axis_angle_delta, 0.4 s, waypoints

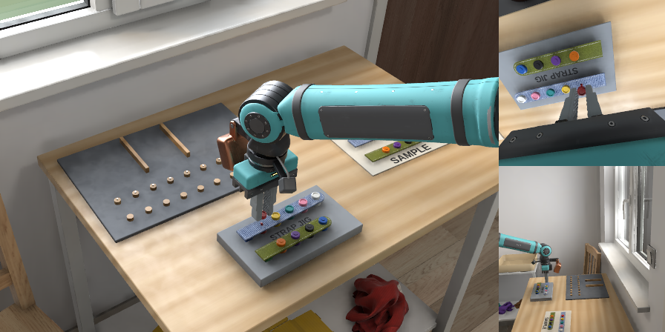R 563 53 74, 0 0 -100, 30 95 0, 15. Base. Camera 91 809 923, 43 -64 -64, -81 -59 4

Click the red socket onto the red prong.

position: -0.1 0.0 -0.4; rotation: -0.05 0.16 0.99 0.4; gripper: 0.0
base: 0.0 0.0 0.0
